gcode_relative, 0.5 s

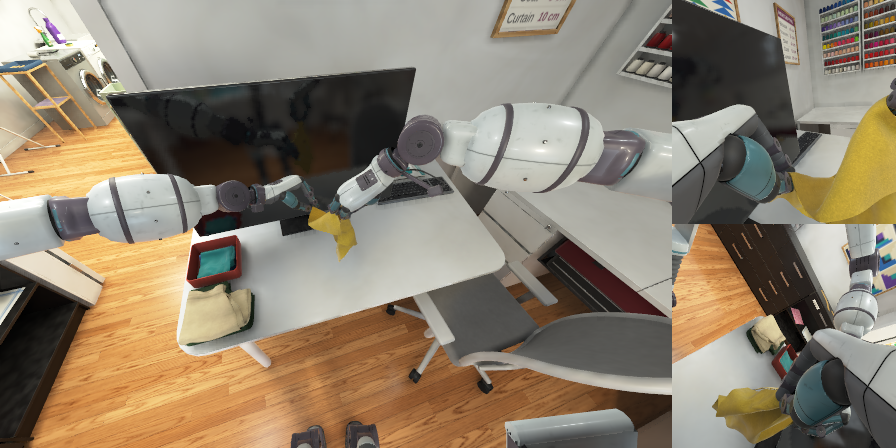R 529 -80 644, 39 11 -91, -36 93 -4, 0, tips 17 57 150, 26 66 153, 6 70 154. L 655 25 561, 2 -60 -80, -74 52 -42, 0, tips 21 -49 154, 29 -63 155, 9 -62 155. Base. Head -5 48. Camera 105 -6 1073, 67 -6 -74, -9 -100 0

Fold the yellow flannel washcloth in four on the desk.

T1 G91 G1 X-14.4 Y11.5 Z-20.3 A1.4 B-4.0 C-1.6 S0.0
T2 G91 G1 X-4.3 Y12.2 Z15.2 A9.2 B-5.1 C-6.6 S0.0
